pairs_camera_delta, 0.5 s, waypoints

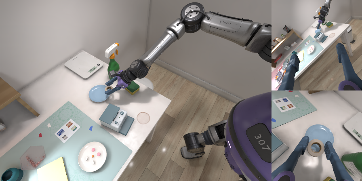R -146 -13 767, -77 41 49, -6 -81 59, 43. L 193 269 299, -58 -39 72, 81 -17 56, 100. Camera 695, 2 -59 -81

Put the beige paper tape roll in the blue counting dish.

R: position x=-64 y=-2 z=+19 rotation rx=+0.0 ry=-3.0 rz=-4.2 grip=-5 | L: position x=+0 y=+0 z=+0
